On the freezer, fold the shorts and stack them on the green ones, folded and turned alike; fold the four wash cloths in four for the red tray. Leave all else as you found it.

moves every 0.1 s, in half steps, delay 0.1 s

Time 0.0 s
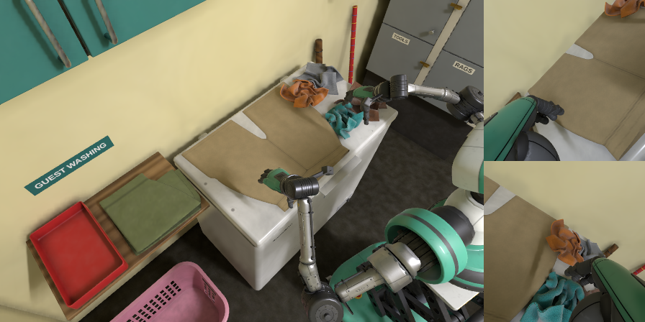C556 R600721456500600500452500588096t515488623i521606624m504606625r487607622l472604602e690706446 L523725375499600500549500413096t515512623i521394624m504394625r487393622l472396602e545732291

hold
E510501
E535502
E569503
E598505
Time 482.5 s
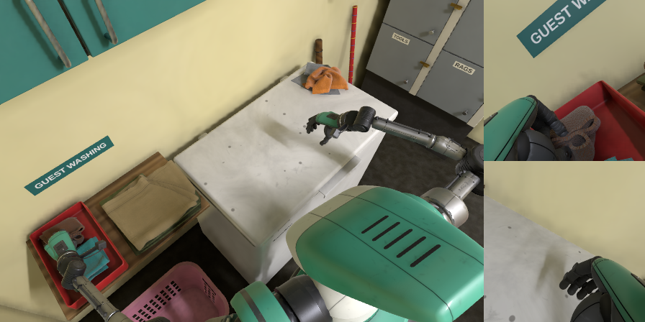C556 R561729435480598503442486580050t515514625i521579625m504579625r487580622l472582609e657685368 L338758351466585541559553439000t512461623i519442625m507455563r490457556l478458551e436717270

L495494501t503508502i497495500m500500508r500504507l501503508
L493492503498502499500t502506501i494497500m500500506r500502508
L492490502t504512501i495492500m500500506
L493490500t503507501i497496500m500501504
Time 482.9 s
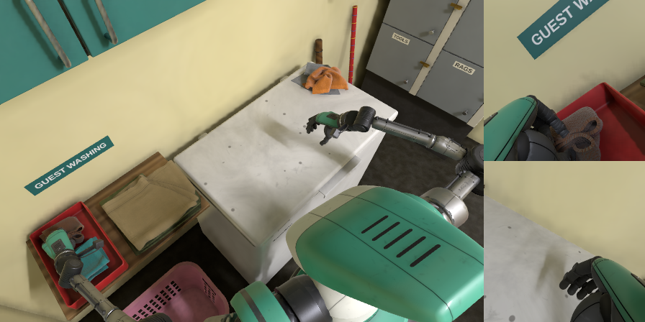C556 R561729435480598503442486580050t515514625i521579625m504579625r487580622l472582609e657685368 L337757352467585540559552438007t514469624i516437626m507456571r490460565l479461559e436716272

L496490500t502511500i497491499
L497490498498500499500t501506500i499498500r500500501
L500492496497502498500t500507500i500495500
L505494491497502498500t499501500
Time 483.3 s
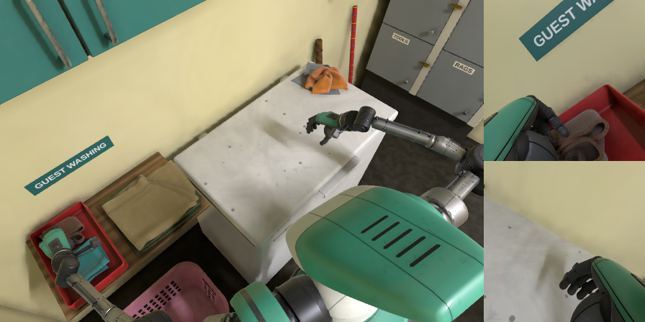C556 R561729435480598503442486580050t515514625i521579625m504579625r487580622l472582609e657685368 L337755351468586539559551437020t516478624i514431625m507456574r490460566l479461559e435715272

L511494486498502496500t499503500i501495500
L516492481496502495500t499500500i500498500e494484459
L517492480494502494500t500504500i500495500
L517492480494502494500t500502500i500498500
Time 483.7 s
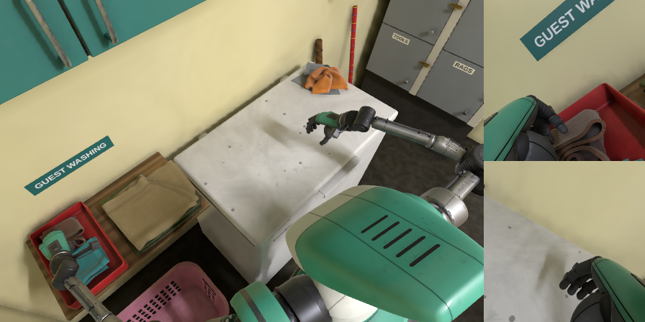C556 R561729435480598503442486580050t515514625i521579625m504579625r487580622l472582609e657685368 L339753348471588537560547435024t515480624i515426625m507456574r490460566l479461559e434712265

L517490482494502494500t500504500i500497500
L516484484496502495500t500502500
L515480486495502492500t500502500i500498500
L517476487495502492500t500502500i500498500
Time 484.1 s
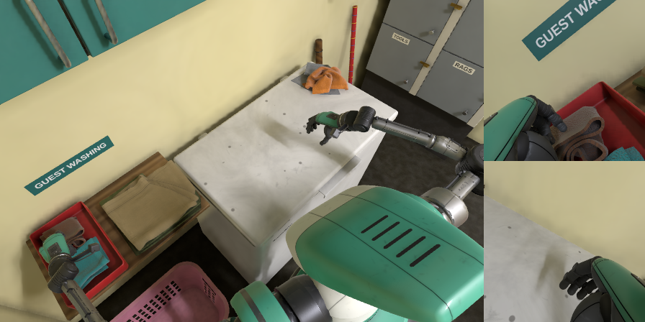C556 R561729435480598503442486580050t515514625i521579625m504579625r487580622l472582609e657685368 L343751344475591534561542432029t515483624i515423625m507456574r490460566l479461559e434709258

L517468487495502492500
L515466486495502492500
L514460488495502492500i500499500
L516458489495502492500t500501500i500499500
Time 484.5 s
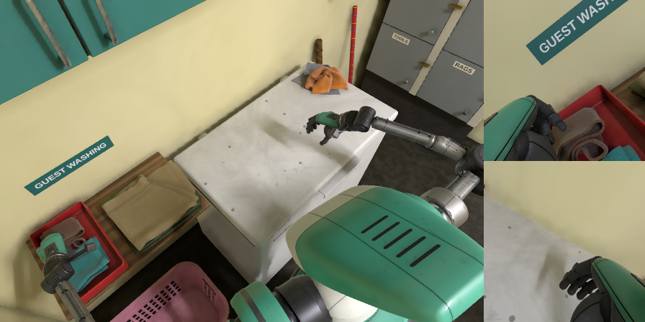C556 R561729435480598503442486580050t515514625i521579625m504579625r487580622l472582609e657685368 L347744341480593531562536430031t515485624i515422625m507456574r490460566l479461559e433704253

L516454489495502492500
L516454489495500492500
L511470493496500495500
hold
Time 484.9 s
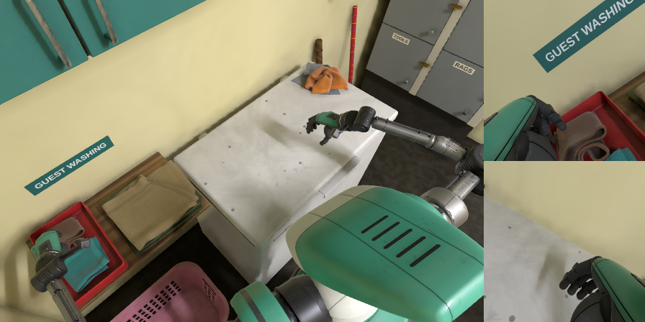C556 R561729435480598503442486580050t515514625i521579625m504579625r487580622l472582609e657685368 L350735339485595528563531429032t515486624i515421625m507456574r490460566l479461559e433699250

hold
hold
hold
L488512505502498504500t500502500i500497500
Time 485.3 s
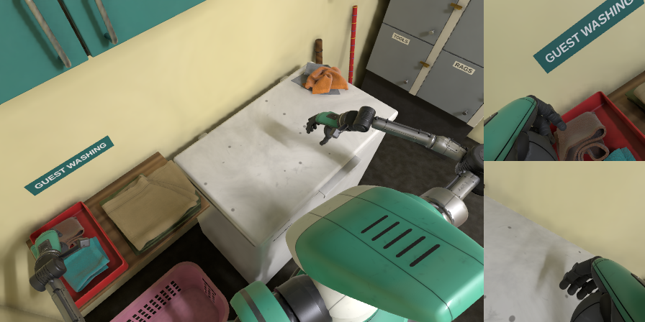C556 R561729435481598503442486580050t515514625i521579625m504579625r487580622l472582609e657685368 L350735339485595527563530429032t515486624i515421625m507456574r490460566l479461559e433699250

L476526509502496508500
L471534513502494508500t500505500i500495500
L471532513504494509500t500503500i500498500
L472530511504494509500t500506500i500495500
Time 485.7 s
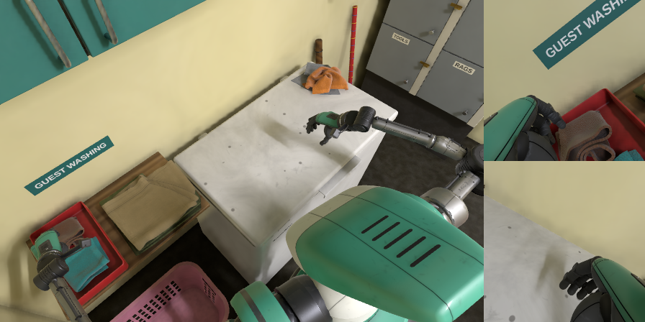C556 R561729435481598503442486580050t515514625i521579625m504579625r487580622l472582609e657685368 L344741341479593529564536432038t515489624i515417625m507456574r490460566l479461559e433704255

L475526511502496508500t500502500i500498500
L478524513500496507500t500505500i500495500
L480524514501496505500t500503500i500498500
L482526515501498505500t500506500i500494500
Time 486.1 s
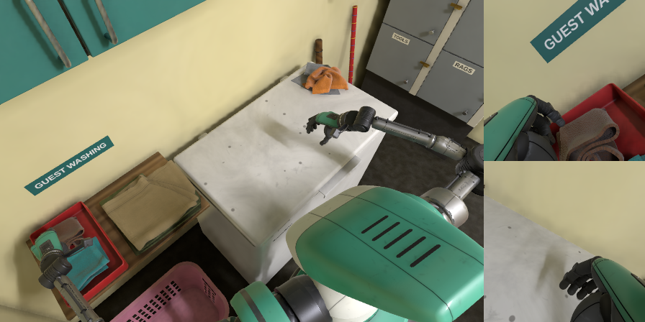C556 R561729435480598503442486580050t515514625i521579625m504579625r487580622l472582609e657685368 L339747344474592529564539434045t515494624i515412626m507456574r490460566l479461559e433708262

L482522515i500496500
L484522516
L485520517
L487520518
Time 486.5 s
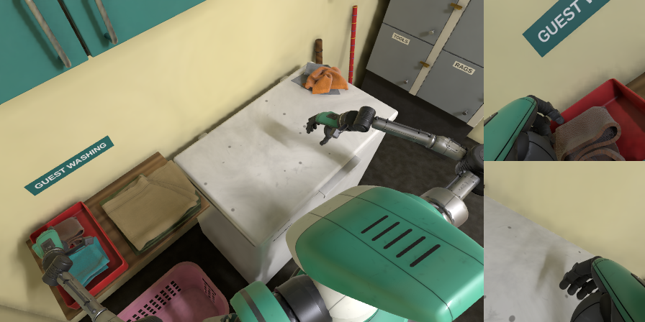C556 R561729435481598503442486580050t515514625i521579625m504579625r487580622l472582609e657685368 L335752347472591530564541434051t515498624i515408626m507456574r490460566l479461559e434710272

L485520517
L486516515
L492512514499498502500
L496508514
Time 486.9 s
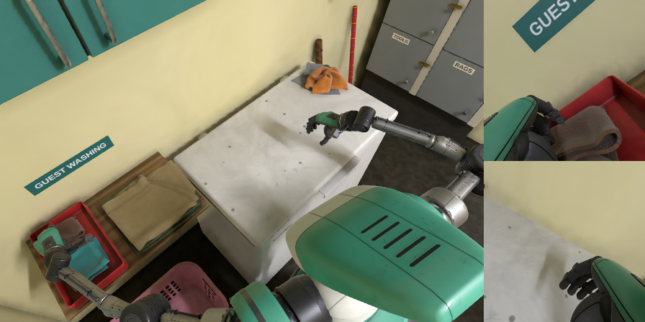C556 R561729435481598503442486580050t515514625i521579625m504579625r487580622l472582609e657685368 L333756351472591529564541434051t515498624i515408626m507456574r490460566l479461559e435709283

L499504513
L503500514
L506500513
L509502512
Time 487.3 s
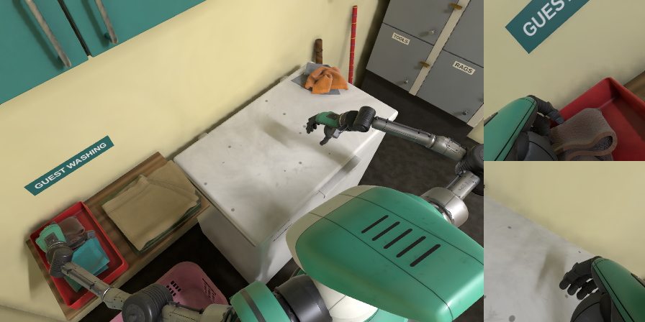C556 R561729435480598503442486580050t515514625i521579625m504579625r487580622l472582609e657685368 L334757354472591529564541435051t515498624i515408626m507456574r490460566l479461559e435708286

L511502513
L511500513
L513502513
L512502512
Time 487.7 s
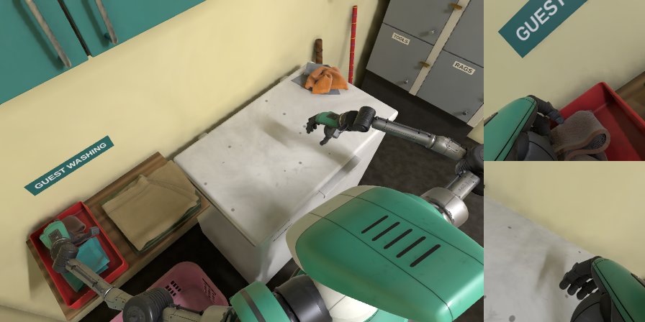C556 R561729435480598503442486580050t515514625i521579625m504579625r487580622l472582609e657685368 L336757357471591529564541435051t514498624i515408626m507456574r490460566l479461559e435710284

L512502512t501500500
L513502513
L514502511t502501500
L509502508
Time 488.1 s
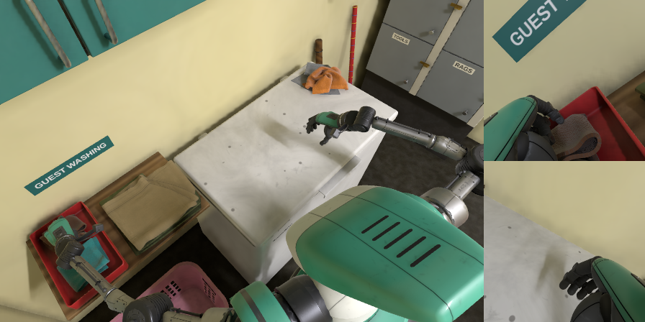C556 R561729435480598503442486580050t515514625i521579625m504579625r487580622l472582609e657685368 L339757359471591529564541435050t514497624i515408626m507456574r490460566l479461559e435711282

hold
Lt502502500
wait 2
L502500497
L504500493t502502500
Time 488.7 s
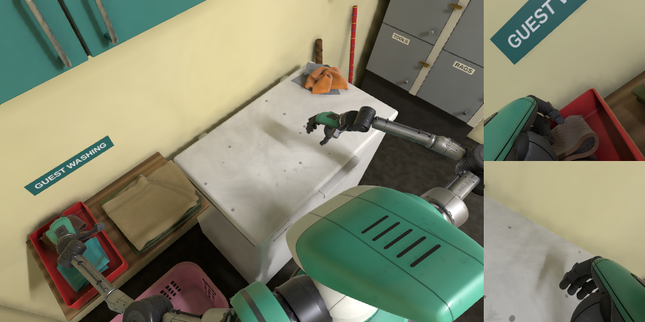C556 R561729435480598503442486580050t515514625i521579625m504579625r487580622l472582609e657685368 L339757359472591529564540435050t515498624i515408626m507456574r490460566l479461559e435711281

L504496489503500499500t502502500
L505492487e493496468
L507490484t500501500
L508486482t498498500i500501500
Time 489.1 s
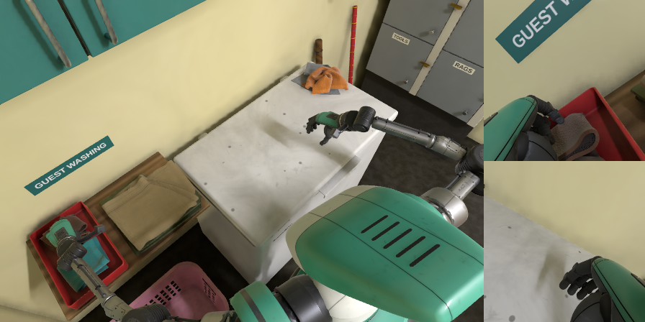C556 R561729435481598503442486580050t515514625i521579625m504579625r487580622l472582609e657685368 L340756357472591530564541435052t517499624i515408626m507456574r490460566l479461559e434711274

L511482478t499492501i501507501r500500499
L513476475t499498500i500501500r499500500
L513470470t500494500i501505500r500500499
L513466470t500484499i501515499m500500497r500499498l500499498
